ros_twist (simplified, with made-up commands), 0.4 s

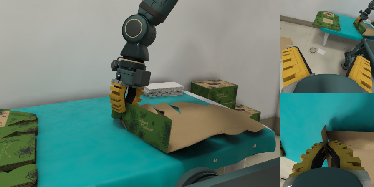R 96 -558 401, 27 8 -96, -91 -31 -28, 0. L 463 58 573, -2 -92 -39, -100 0 5, 87. Camera 277 -23 604, -38 -88 -28, -92 39 -1

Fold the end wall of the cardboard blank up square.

right_twist: {linear: {x: 0.013, y: 0.002, z: 0.002}, angular: {x: -0.08, y: 0.35, z: -0.19}}
right_gripper: {position: 0.032}
left_twist: {linear: {x: 0.000, y: 0.000, z: 0.000}, angular: {x: 0.00, y: 0.00, z: 0.00}}
left_gripper: {position: 0.087}
